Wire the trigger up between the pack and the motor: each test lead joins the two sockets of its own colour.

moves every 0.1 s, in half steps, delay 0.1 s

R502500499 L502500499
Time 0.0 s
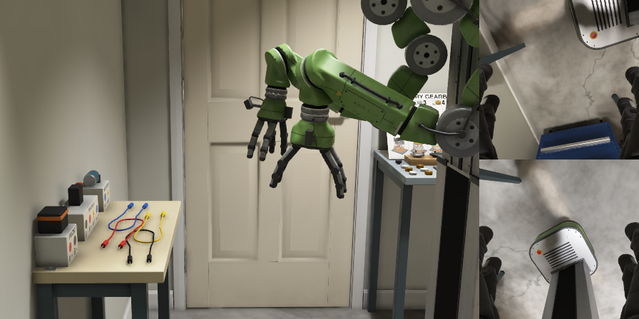C513 R520586653487599496545509589126t518426647i518574647m482574647r482426647e596555638 L537586567496600509595507469126t518574647i518426647m482426647r482574647e608550536

hold
Re494510502
R500498500
hold
L500498500
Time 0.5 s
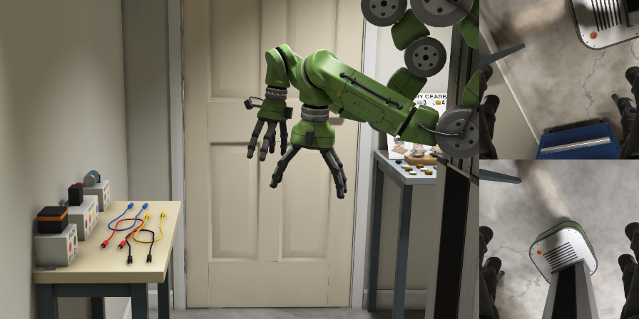C513 R519586653487599496545509589126t518426647i518574647m482574647r482426647e596556638 L538586567496600509595507468126t518574647i518426647m482426647r482574647e608550536

hold
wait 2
B504500500
B513500500
B524500500
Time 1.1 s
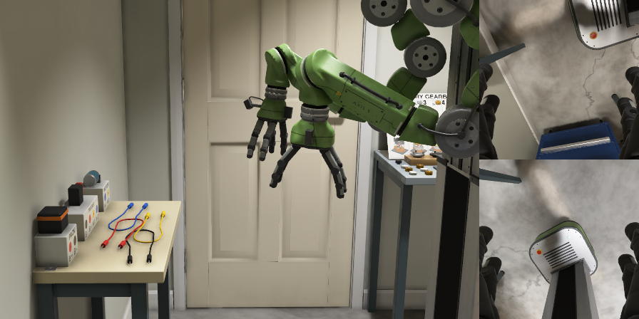C513 R519586653487599496545510589126t518426647i518574647m482574647r482426647e595556638 L537586567496600509595507469126t518574647i518426647m482426647r482574647e607550536

B535500499
B544500499
B550500499
B555500499
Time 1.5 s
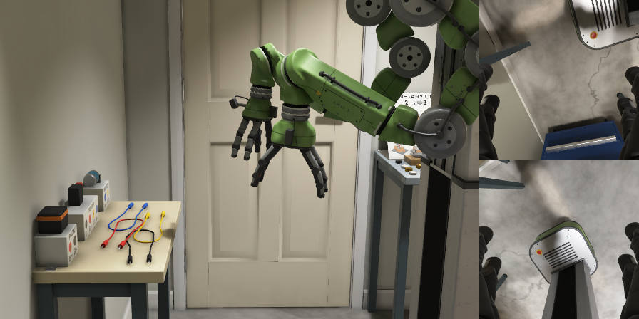C513 R506586652487599496545510589126t518426647i518574647m482574647r482426647e581556638 L524586567495600509595507468126t518574647i518426647m482426647r482574647e593550535

B556500499
B555500499
B551500499
B545500499
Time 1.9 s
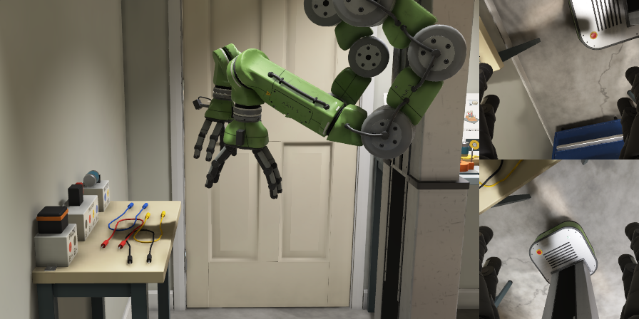C513 R481586652487599496545509589126t518426647i518574647m482574647r482426647e558556637 L499586566496600509595507468126t518574647i518426647m482426647r482574647e569550534

B537500500
B527500500
B516500500
hold
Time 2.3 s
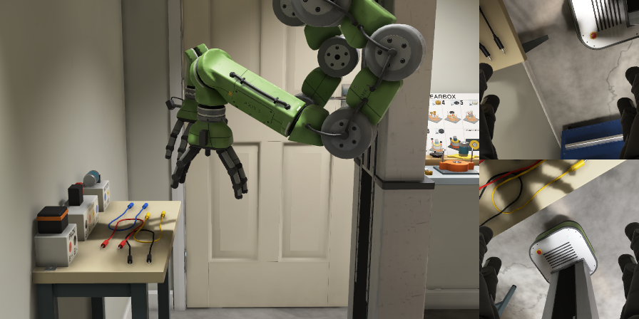C513 R464586651488599496545509589126t518426647i518574647m482574647r482426647e541556636 L482586566496600509595506468126t518574647i518426647m482426647r482574647e553550534

hold
hold
hold
hold
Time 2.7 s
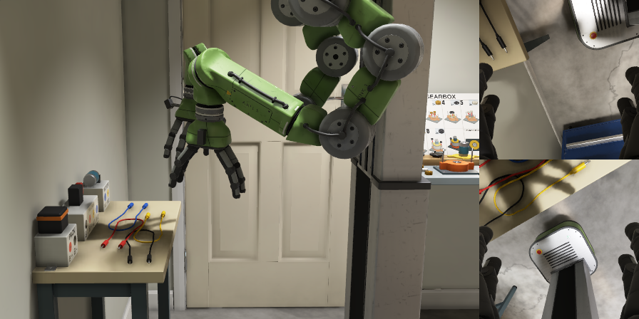C513 R465586651487599496545510589126t518426647i518574647m482574647r482426647e540556636 L482586566496600509594507468126t518574647i518426647m482426647r482574647e552550534

hold
hold
hold
hold
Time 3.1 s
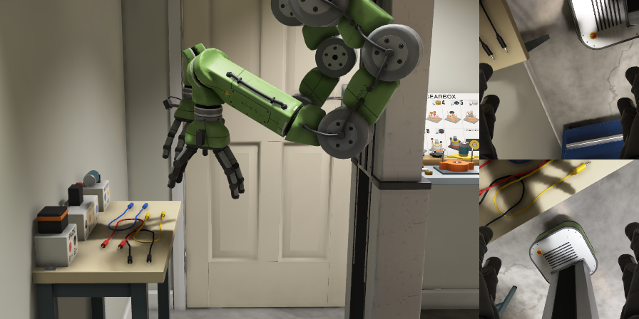C513 R463586651487599496545509589126t518426647i518574647m482574647r482426647e540556636 L481586566496600509594507468126t518574647i518426647m482426647r482574647e551550534

hold
hold
hold
hold
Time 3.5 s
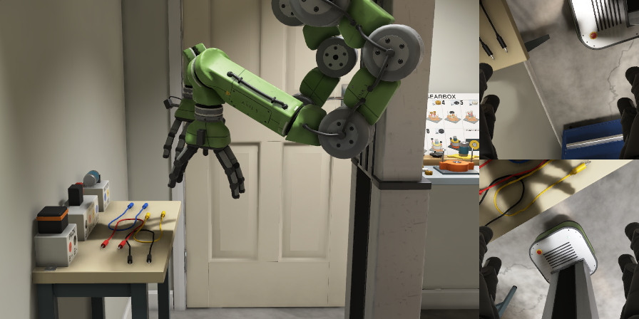C513 R464586651487599496545509589126t518426647i518574647m482574647r482426647e540556636 L481586566496600509594507468126t518574647i518426647m482426647r482574647e551550534

hold
hold
hold
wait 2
R498500501500510500500t500501500i500499500m500499500r500501500 L502500499
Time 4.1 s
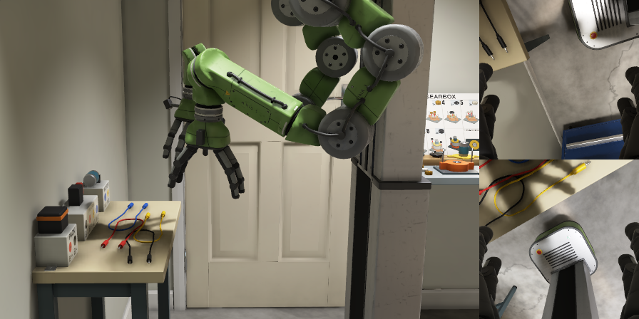C513 R464586651487599496545509589126t518426647i518574647m482574647r482426647e540556636 L481586566496600509594507468126t518574647i518426647m482426647r482574647e551550534

R496500501498522501500t500507500i500494500m500494500r500506500e498496501 L504500499
R495500504496534499500t500512500i500488500m500488500r500512500 L505500496
R495500506496544499500t500511500i500489500m500489500r500511500e496498501 L507500496
R493502504494552502500t500508499i500490499m500490499r500510499 L507500496
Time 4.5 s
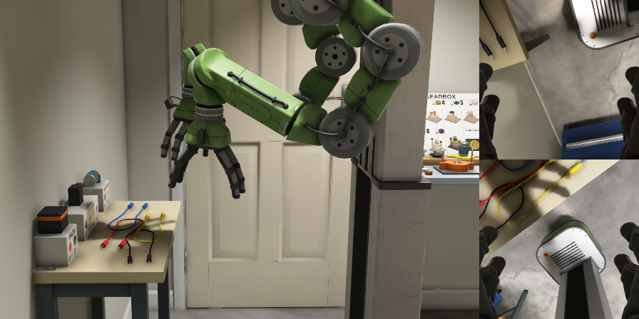C513 R463586651487599496555510583122t518431647i518569647m482569647r482431647e539556636 L482586565496600509594507468126t518574647i518426647m482426647r482574647e552550534

R491500505494558502500t500506500i500489500m500489500r500511500 L508498498
R492500507494560500500t500505500i500489500m500489500r500511500e492504502 L508498498e504502499
R491500505492560500500t500506500i500488500m500488500r500512500e494502502 L507500496e506504498
R491502505492560502500t500507500i500489496m500489496r500511496e494506502 L507500496e508502498
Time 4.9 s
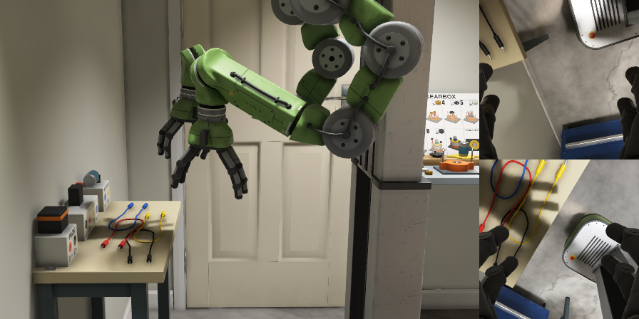C513 R461587653485599498586514550093t518443647i518553647m482553647r482447647e538557637 L483586565496600509594507468126t518574647i518426647m482426647r482574647e553550533

R493502504492560502500t500508500i500488491m500488491r500511491 L509500495e508496498
R493500504492560500500t500508500i500487485m500487485r500513485 L507498496
R492498507492560500500t500509496i500488488m500488488r500512488 L507500496
R492500507492558502500t500509492i500490493m500490493r500511493 L508500498
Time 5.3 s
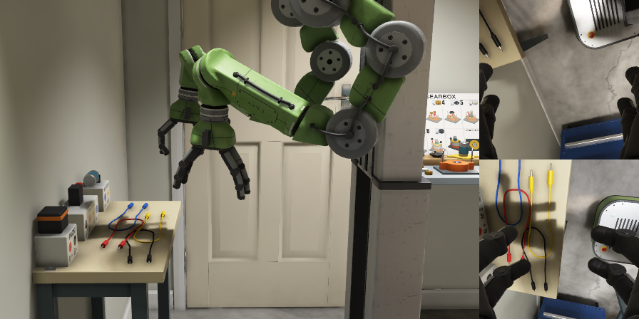C513 R459587654484599498598516512071t518452647i518538640m482538640r482461640e536559637 L484586564496600509594507468126t518574647i518426647m482426647r482574647e555550533

R493500504492558502500t500509489i500495498m500495498r500505498e494504502 L508500498
R493500504492560502500t500512488i500496499m500496499r500504499e496500501 L507500496
R495500504490560503500t500510492i500497500m500497500r500503500 L507500496
R495500506490560503500t500508496i500497500m500497500r500503500 L507500496
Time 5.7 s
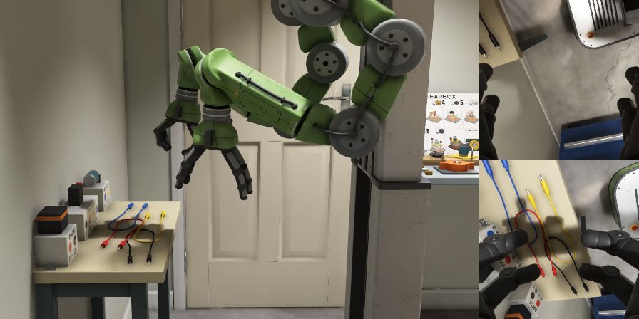C513 R457587655482598500593517468047t518464637i518527631m482527631r482473631e535560638 L486586563496600509594507468126t518574647i518426647m482426647r482574647e556549532

R493498506490560503500t500498501i500495498m500495498r500505498 L507498496
R493498504490558503500t500508496i500484493m500484493r500516493 L507498496
R493498504490558503500t500503498i500497499m500497499r500503499 L507500496
R495500504490560503500t500503499i500505502m500505502r500495502 L507500496
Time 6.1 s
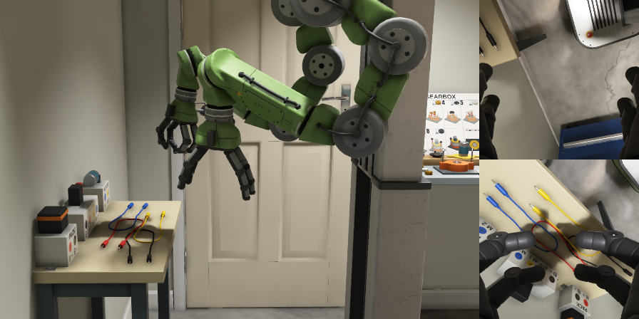C513 R455587656480598501565514426030t518473631i518519628m482519628r482481628e533562638 L487586562496600509594507468126t518574647i518426647m482426647r482574647e558549532

R495500506488560503500e496502501 L507500496
R495498506488560503500 L507500496
R497498503488560503500 L509500495
R497498503488558503500 L510500497
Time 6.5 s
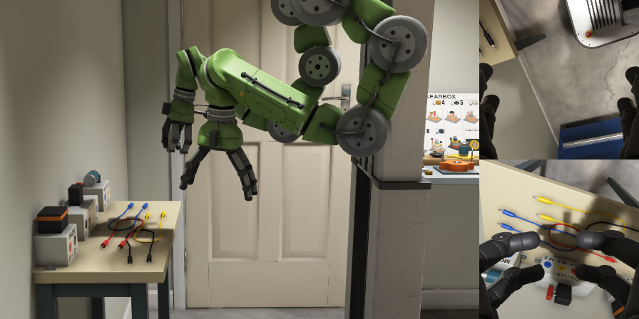C513 R454587657479598502532509406031t518476630i518523630m482523630r482477630e532563638 L488586562496600509594507468126t518574647i518426647m482426647r482574647e559549531

R495498506488558503500 L508500498
R495498506488560503500 L505498496
R497498503488560503500 L507498496
R497496503489558505500 L507500496
